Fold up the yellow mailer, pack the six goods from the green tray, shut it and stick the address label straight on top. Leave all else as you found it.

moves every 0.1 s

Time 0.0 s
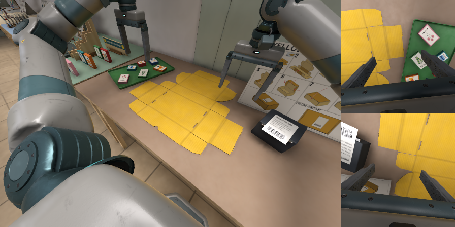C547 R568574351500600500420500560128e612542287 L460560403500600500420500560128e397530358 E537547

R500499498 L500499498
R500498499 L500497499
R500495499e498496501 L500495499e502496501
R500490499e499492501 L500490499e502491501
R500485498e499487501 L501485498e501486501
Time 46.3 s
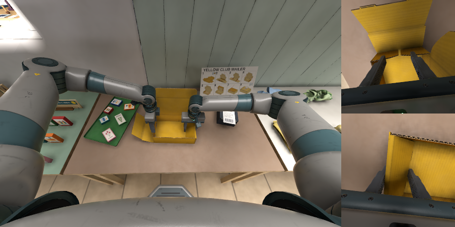C553 R532677351500600500400500503055e609585327 L474662351500600500502500600069e399559336 E500553

hold
hold
hold
R504500500500500500490
R509500500500500500490
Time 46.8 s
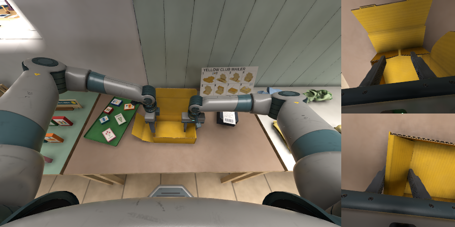C553 R532678351500600500400500503055e609585326 L474662351500600500502500600069e399559336 E500553

R511500499500500501490
R513500499500500500490
R510499499500500500460
R507499500
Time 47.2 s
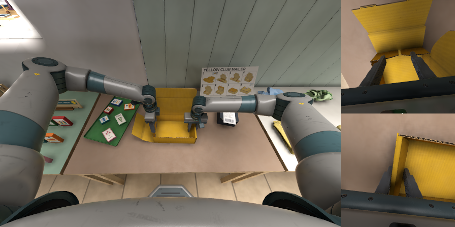C553 R536678351499600500400499502028e613585324 L475662351500600500502500600069e399559336 E500553

hold
hold
R499500500
R498501500
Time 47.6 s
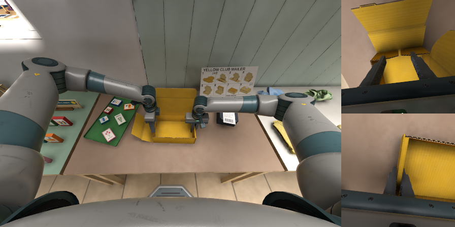C553 R537678351500600500400500503009e613585324 L474662351500600500502500600069e399559336 E500553

R498505500
R498510500
R498513500
R498516500
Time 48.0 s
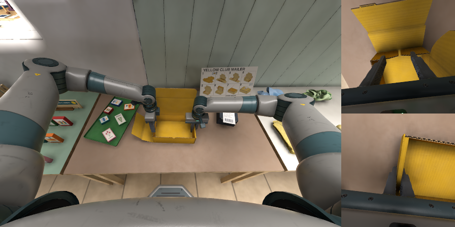C553 R537679352500600501400500503009e613585324 L474662351500600500502500600069e399560337 E500553

R498516500
hold
R498506499
R498501499
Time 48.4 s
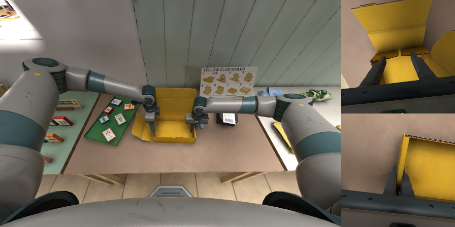C553 R537680352500600501400500503009e613586324 L475662351500600500502500600069e399560337 E500553

R498500499
hold
hold
R498495499499500500540
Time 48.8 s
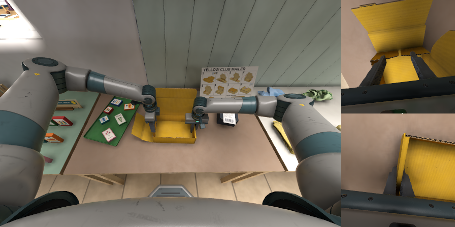C553 R537680351500600501400500503009e613586324 L475662351500600500502500600069e399559336 E500553

R498489499499500500540
R500475500499500500540e504484504
R502461500500500500523e507476505
R505452500500500499500e509471505
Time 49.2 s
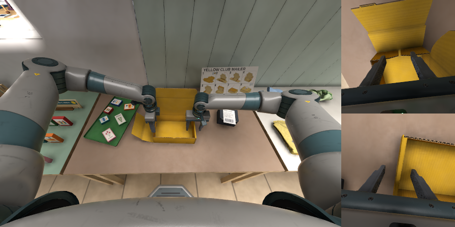C553 R538671351500600500400500503072e614582324 L475662351500600500502500600069e399559336 E500553

R507450499500500498500e509471504
R512458499499500496500
R516468499499500495500
R519483499499500495500
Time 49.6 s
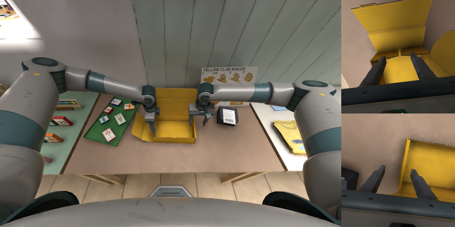C553 R542657351504600500400504503072e618573325 L475662351500600500502500600069e399559336 E500553

R519494499499500495500
R515504499
R508510500
R503514500
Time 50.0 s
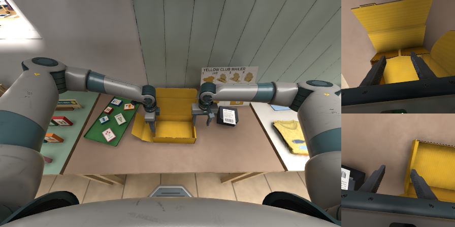C553 R547658351508600499400508503072e619572324 L475662351500600500502500600069e399559336 E500553

R500515499
R499513499
R500514499 L498504499
R500514499 L497482500500498500500
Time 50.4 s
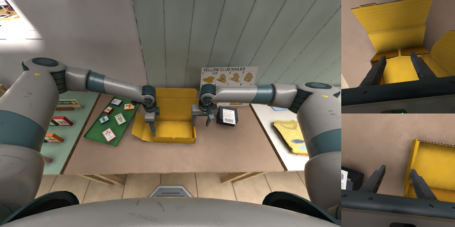C553 R546660351506600500400506503071e620573324 L475662351500600500502500600069e399560336 E500553

L493458500500494500500e488471497
L482449501500483499500
R501513499500500497500 L468457501500471499500
L458475502499461499500
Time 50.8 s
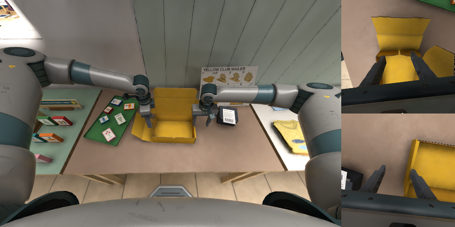C553 R546660351505600500400505503071e620573324 L468647351501600500480500598070e392550334 E500553

L455487503498457499500
L454495503498457499500e461498476
L455498503498457499500e462498475
L455498503499457499500
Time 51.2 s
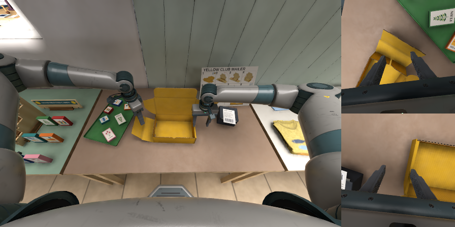C553 R547660351505600500400505503070e621573324 L453645352503600499435502576070e378549325 E500553

L455498502499457499500
L454497502499457499500
L454497503498457499500
L455497504498457499500e471499472
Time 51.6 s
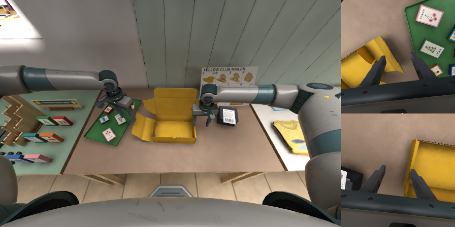C553 R547660352505600500400505502070e621573324 L437644353505600499406504534070e366550315 E500553

L458498504499459499500e475498473
L470499502499471500500
hold
L495500500
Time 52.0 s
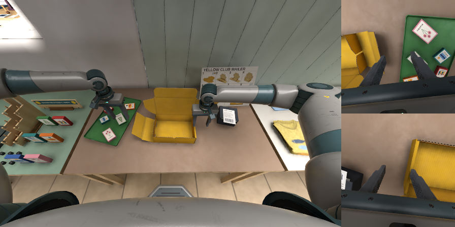C553 R547660352505600500400505502070e621573324 L428644354505600500400505503070e359549308 E500553

L499500501500499500500
hold
hold
L503515501500500500484
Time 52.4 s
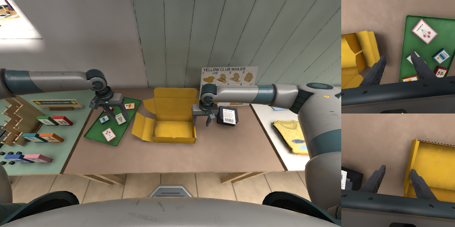C553 R547660352505600500400505502070e621573324 L427644354505600500400505502070e359549307 E500553

L505530502500501500500
L506541502
L507540502500501499500
L516529500500500493500
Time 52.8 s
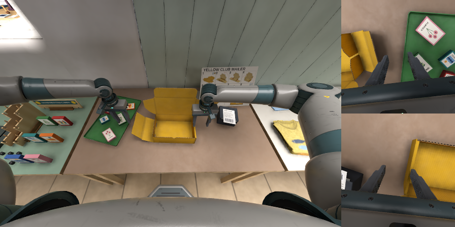C553 R547660351505600500400505502070e621573324 L430657354506600499400506503054e361555310 E500553

L526515499500500485500
L535500499500500478500e492512489
L539489499500500475500e490509487
L545481500500500476500e494507492
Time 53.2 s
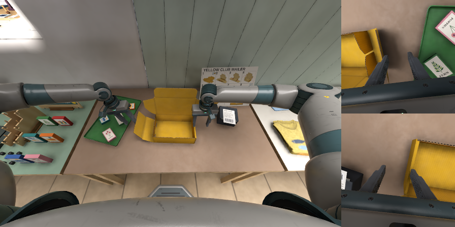C553 R547660352505600500400505502070e621574324 L439658354526597499403526503054e360560307 E500553

L550479499499500479500e500508499
L557481499499500483500e508509508
L561486499500500486500e515511515
L563495498500500489500e522513521
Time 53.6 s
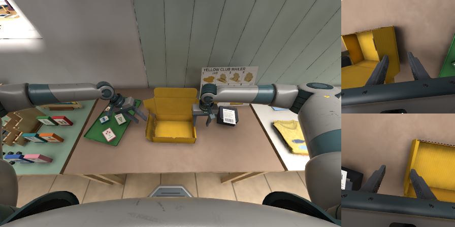C553 R547660352505600500400505502070e621573324 L460651354547588499412547503054e361562309 E500553

L561504498500500491500e527516524
L548516498
L532526498
L516529499500500502500
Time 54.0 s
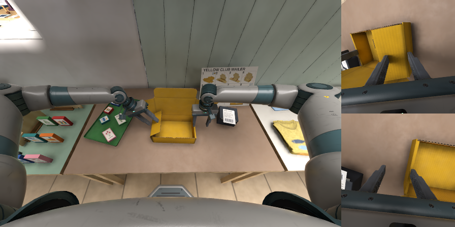C553 R547660352505600500400505502071e621574324 L475656353553585499415553503054e369568316 E500553

L508527499500500506500
L505521499500500512500
L504516499500500517500
L505512500501500521500e540487532
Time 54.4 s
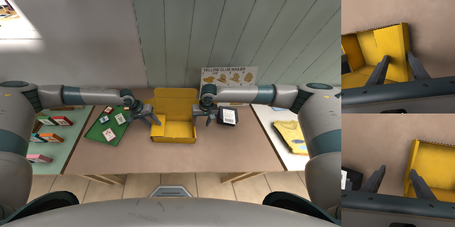C553 R547660352505600500400505502070e621574324 L477663353541591499409541503054e376570321 E500553

L505511500501500523500
L504512501501500523500
L502514501501500522500
L501516501501500521500
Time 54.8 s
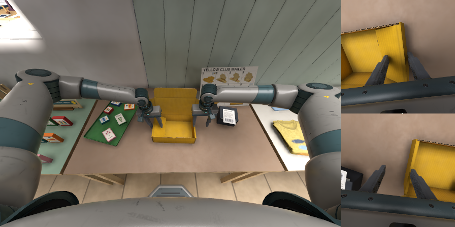C553 R546660352505600500400505502071e621573324 L478667353516599500401516503054e391566332 E500553

L501518501501500519500
L501520500500500514500
L500520500500500509500
L499520500
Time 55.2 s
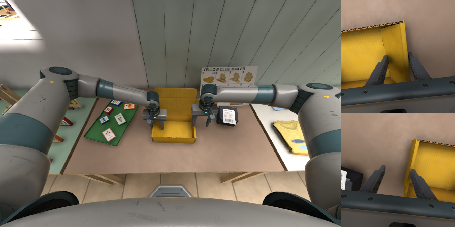C553 R546660351505600500400505502071e620573324 L479674353501600500400501503054e403568337 E500553

L498517500e507508501
L499512500
L499506500
hold
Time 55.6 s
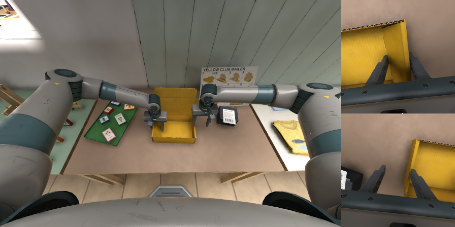C553 R546660351505600500400505502071e621573323 L479677353500600500400500503054e405570337 E500553

hold
L493500500500500500460
L488500500500500500460
L488499501500500499490
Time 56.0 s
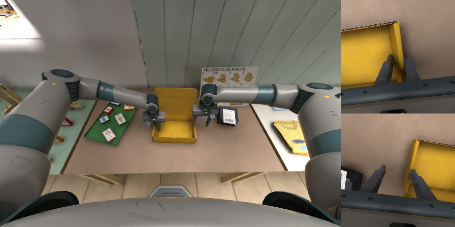C553 R547660351505600500400505502070e621573323 L476677353500600500400500503029e404570336 E500553

L489500501500500501490
L490500501500500501471
L491501501
hold
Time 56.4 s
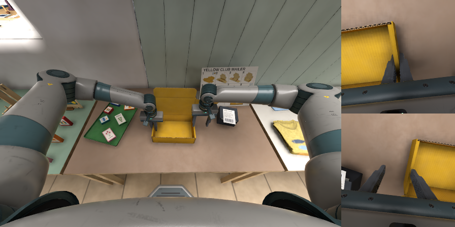C553 R546660352505600500400505502071e621574324 L474677353500600500400500503009e401570335 E500553

hold
hold
L499504500
L499509500
L499514500
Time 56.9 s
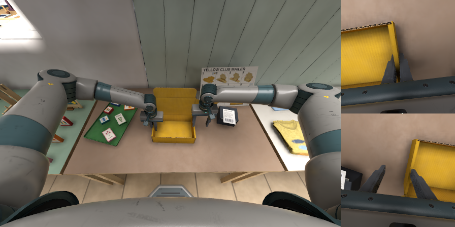C553 R546660352505600500400505502072e621574324 L474677353500600500400500503009e401570336 E500553

L499517500
L499519500
L499517500
hold
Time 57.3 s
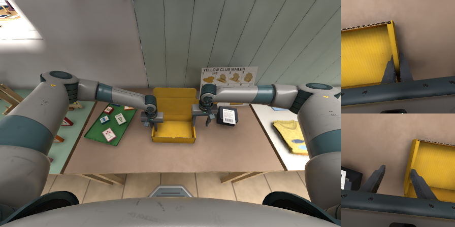C552 R546660352505600500400505502072e621574324 L474679354499600501400499503009e401571336 E500553

L499507499
L499501499
L499499499
hold
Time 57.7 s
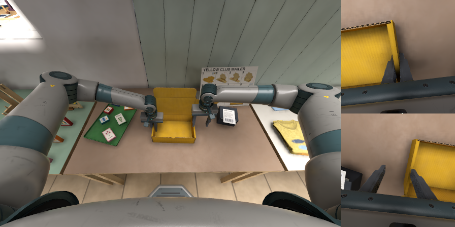C553 R546660352504600500400504502071e621574324 L474679353500600501400500503009e401571336 E500553

hold
hold
L499495499499500500540e502494502
L499490499499500500540
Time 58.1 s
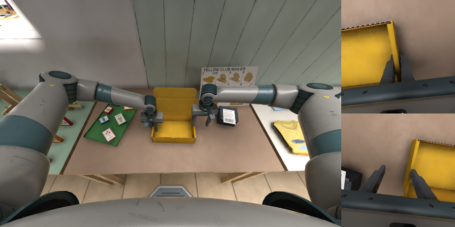C553 R546660351504600500400504502072e621574323 L473679353500600500400500503029e401571335 E500553

L499475499499500500540
L498462500500500500528
L496452501500500501500
L493451500500500502500e492466501
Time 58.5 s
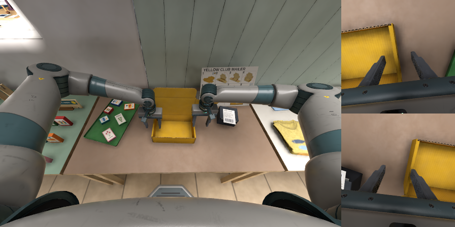C553 R546660351505600500400505502071e621574323 L473668353500600501400500503072e399564336 E500553

L488458501500500504500
L484468501500500505500
L480483500499500505500
L480494501499500505500
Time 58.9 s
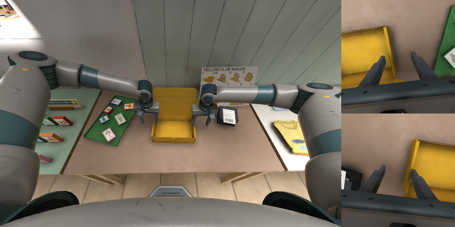C553 R546660352504600500400504502072e621573323 L467656353494600501400494503072e396554335 E500553

L485505500
L492511500
L497514500
L499515500
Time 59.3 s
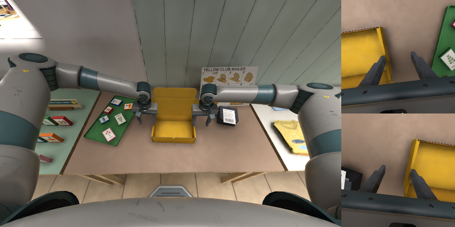C553 R546660351505600500400505502072e621573323 L464659353492600500400492503072e395555335 E500553

L500513500
L499514500
hold
L498513500500500502500
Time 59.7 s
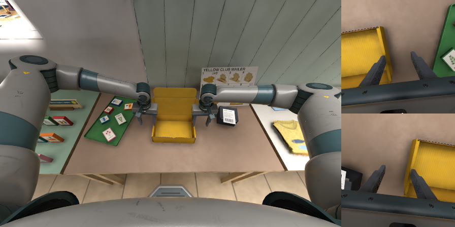C552 R546660352505600500400505502071e621574324 L465660354494600500400494503071e394557335 E500553

hold
hold
R503490498499499496500e497490505 L485491503500497502500
R505467498499497497500e501477505 L469474507500494501500
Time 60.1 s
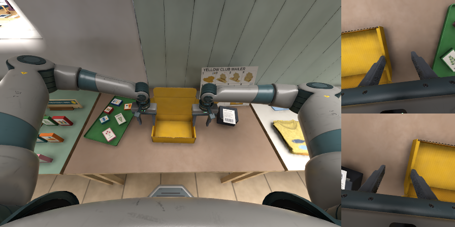C553 R547659351506600500400506502072e620573323 L462659354495600500400495502072e393556334 E500553

R510447497499488498500 L445471513501489500500e456477476
R515436494500478500500 L429479514501486498500e445484466
R520441491500469501500 L418495516501482497500e443496460
R523449492499464502500 L415506521501478496500e448504459
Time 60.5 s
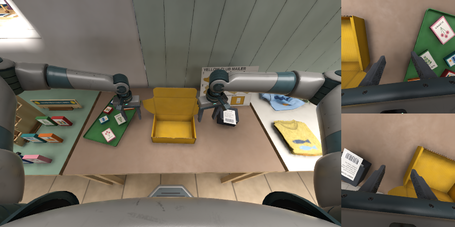C553 R552639349505600501403505476072e627561321 L439653359497600500401497485072e376551322 E500553

R525455495498462503500 L419516530501473497500e463510468
R526459496498462503500 L425525537501468498500e477514478
R526461495498464503500 L439535537500468499500
R524463494498467502500 L452539532501472500500
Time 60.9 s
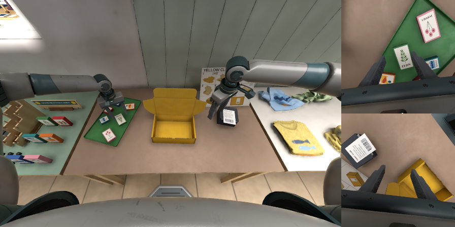C553 R560627348502600501419502441072e636552313 L417661369500600499411500455072e365555313 E500553

R516474495499477502500 L472530520501482501500
R508486497499487501500 L487516510
R503496498
hold
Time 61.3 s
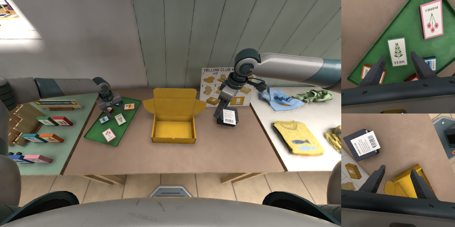C553 R564621347500600500433500425072e640549309 L410669374500600500419500441072e366560313 E500553

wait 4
R501500498
hold
R501500498
hold
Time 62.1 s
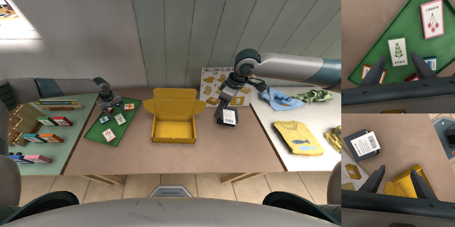C553 R564621347500600500433500425072e640549309 L410669374500600500419500442072e366560313 E500553

hold
L500511498
L500522497
L500529497
L500527498
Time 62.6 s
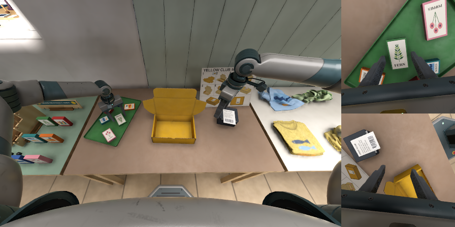C553 R564621347500600500433500425072e640549309 L410675374500600500419500442072e367563314 E500553

L501517499
L501508499
hold
hold
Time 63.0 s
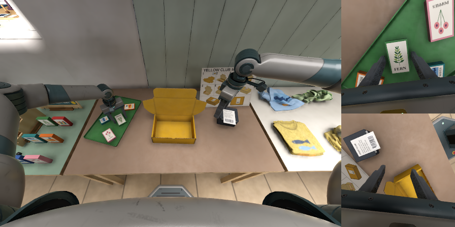C553 R564621347500600500433500425072e640549309 L410679374500600500419500442072e368566314 E500553

hold
L500500499500500500460
L500500499500500500460
L500499499500500500460
L500499499500500500490
L500499499500500500490
L500499499500500500490
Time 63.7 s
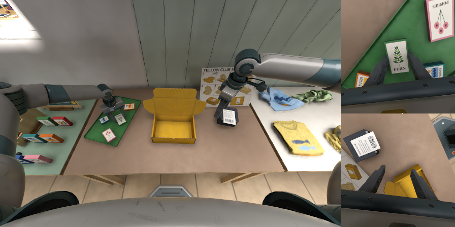C553 R564621347500600500433500425072e640549309 L410679374500600500419500442057e369566314 E500553

L501485498500501500500e498490500
L503460497500502500500e493476498
L512442491500509500500e490467496
L526441479500519500500e492469496
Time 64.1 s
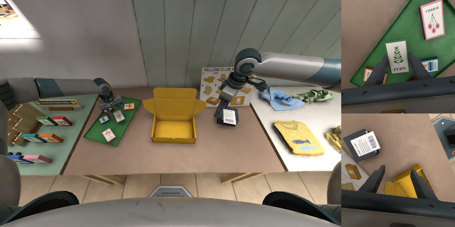C553 R564621347500600500433500425072e640549309 L412666373500600501416500446057e366559313 E500553

L541453469499529500500e498475501
L553466464499534500500e508482509
L562479464499532500500e517490517
L570487468499527500500e529496526
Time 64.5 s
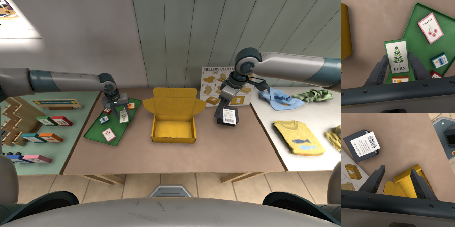C553 R564620347500600500433500425072e640549309 L430655362500600501402500480057e366551314 E500553

L574494471499521500500e538501532
L577497475499517500500e546503536
L578499479500513499500e553505537
L579499485500509499500e559506537
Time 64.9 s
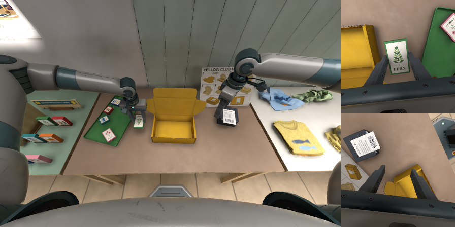C553 R564621347500600500433500425072e640549309 L452655354499600500400499498057e380552326 E500553

L580498491500505499500
L580499494
L580499497
L580499498e574508525
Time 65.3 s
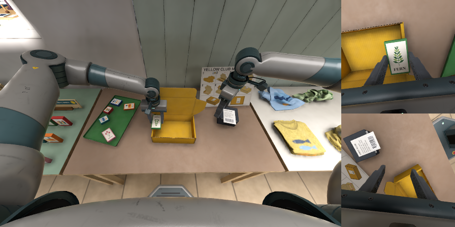C553 R564620347500600500433500425072e640548309 L479654352499600500400499503057e402554337 E500553

L580499499
L580500499
L574510498
L564528498e565526504
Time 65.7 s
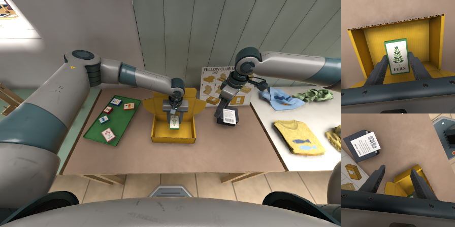C553 R564620347500600500433500425072e639548309 L509655352499600499400499502057e427557343 E500553

L545546499
L524558500
L508556499
L499544499
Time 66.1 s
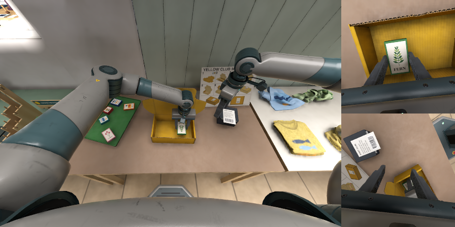C553 R563620347500600500433500425072e639548309 L518674352500600499400500502057e441570342 E500553

L497528499
hold
hold
hold
